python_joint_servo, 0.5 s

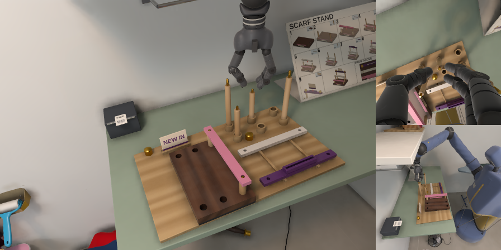R joints 136 20 -124 95 -70 38 -94, 787 -84 180, 4 -1 -100, -28 -96 0, 27, tips 0 -25 176, 15 24 178, -15 24 178. Torso joints 422. Base. Camera 90 203 607, 78 -7 -62, -19 -97 -12
arm.servo_j([2.373, 0.341, -2.162, 1.665, -1.227, 0.666, -1.633])
arm.gripper.move(0.027)
arm.move_thumb(0.000, -0.025, 0.176)
arm.move_index(0.015, 0.024, 0.178)
arm.move_middle(-0.015, 0.024, 0.178)
torso.move(0.422)
base.move(0.000, 0.000, 0.000)

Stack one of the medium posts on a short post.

arm.servo_j([2.368, 0.342, -2.160, 1.672, -1.223, 0.656, -1.627])
arm.gripper.move(0.026)
arm.move_index(0.015, 0.023, 0.178)
arm.move_middle(-0.015, 0.023, 0.178)
